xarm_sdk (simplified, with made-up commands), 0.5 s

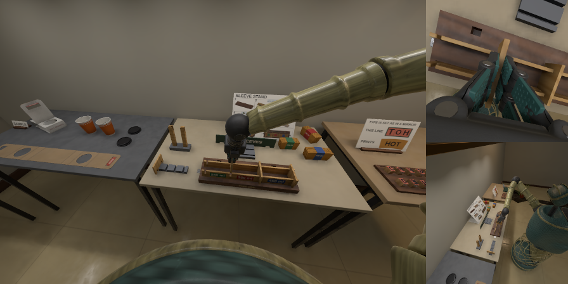R 592 -40 956, 32 0 -95, -2 -100 -1, 7. Base. Camera 134 7 1443, 75 7 -66, 9 -100 0
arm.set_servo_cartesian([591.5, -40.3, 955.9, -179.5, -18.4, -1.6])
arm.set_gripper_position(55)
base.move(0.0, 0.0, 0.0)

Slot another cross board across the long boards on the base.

arm.set_servo_cartesian([591.1, -41.4, 942.9, -179.8, -18.4, -1.5])
arm.set_gripper_position(3)
